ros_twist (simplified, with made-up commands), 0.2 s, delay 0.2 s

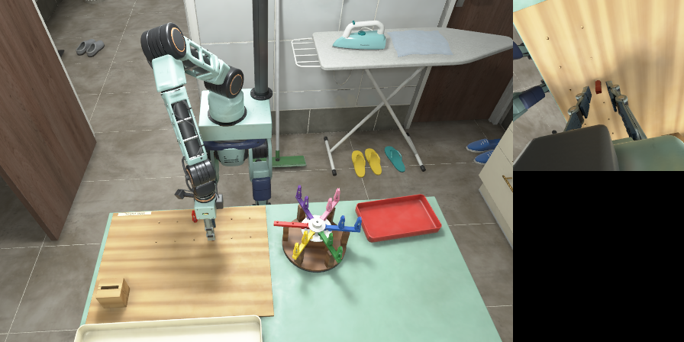R 451 -60 70, 1 0 -100, 100 1 1, 37. Base. Camera 1163 82 1131, -67 1 -74, 4 100 -2

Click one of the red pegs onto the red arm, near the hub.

twist: {linear: {x: 0.000, y: 0.001, z: -0.005}, angular: {x: 0.00, y: 0.00, z: 0.00}}
gripper: {position: 0.001}
cmd_vel: {linear: {x: 0.000, y: 0.000}, angular: {z: 0.00}}
